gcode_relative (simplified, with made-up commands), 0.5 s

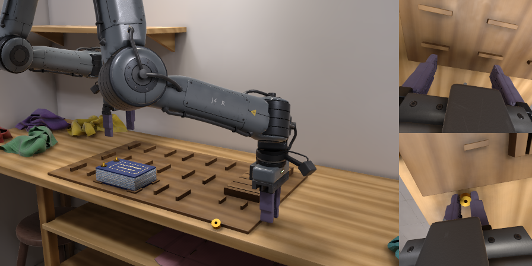R 360 -329 24, 1 -1 -100, 89 45 0, 20. L 243 310 91, 0 0 -100, -89 -45 0, 94. Base. Camera -214 -990 452, 49 83 -27, 86 -51 0

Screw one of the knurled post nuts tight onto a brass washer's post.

T1 G91 G1 X-24.8 Y39.4 Z68.3 A0.2 B-0.3 C3.3 S13.1
